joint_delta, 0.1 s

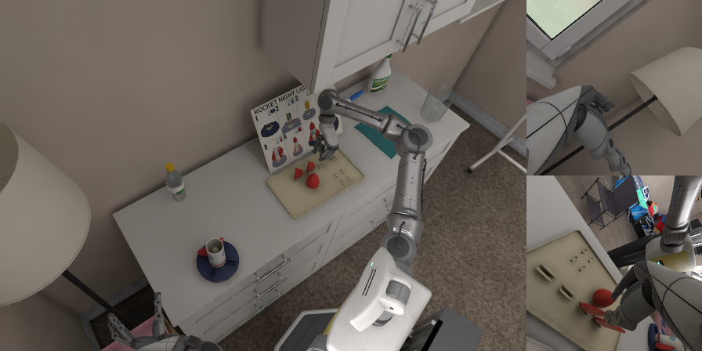R joints 83 87 -74 86 139 -106 -149, 539 -462 125, 25 36 -90, -95 29 -14, 12, tips 15 30 134, 16 70 136, 7 47 80, -11 44 71. L joints 14 126 -33 143 -15 -65 -135, 545 405 320, 94 -35 5, -34 -94 -3, 104, tips 9 10 133, 25 -112 135, 7 -113 135, -11 -113 131. Torso joints 557. Base. Camera 139 393 1333, 35 -43 -83, -76 -65 2

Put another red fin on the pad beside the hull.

R494497500501497506497499t501501500i500500500m500500500r500500499 L499500501500500500499500 B500500500
